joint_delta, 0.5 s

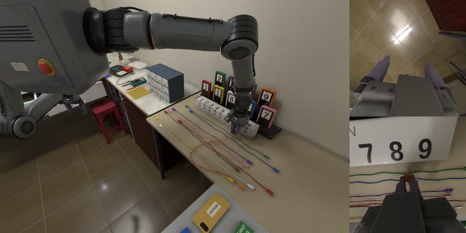R joints 67 89 -120 79 -37 8 119, 225 -675 46, -1 0 -100, -57 -82 0, 15. L joints -31 -2 8 129 14 -98 -22, 247 304 85, 0 0 -100, 0 -100 0, 94. Torso joints 487. Base. Camera -455 -503 672, 76 18 -62, 19 -98 -5

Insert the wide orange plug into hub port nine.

R477485497425518559536486 B500500500
